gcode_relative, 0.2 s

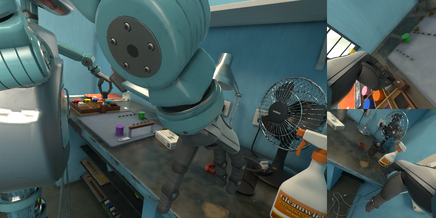R 302 -500 206, 0 0 -100, 100 0 0, 96, tips 15 -12 123, 21 106 124, 4 106 125. L 376 497 148, 0 0 -100, -99 -15 -1, 24, tips 15 -26 124, 20 -65 125, 4 -65 125. Base. Camera 134 -640 376, 51 82 -25, 86 -50 13

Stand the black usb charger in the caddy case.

T2 G91 G1 X-31.7 Y19.4 Z-21.7 A0.0 B-0.1 C3.1 S9.1
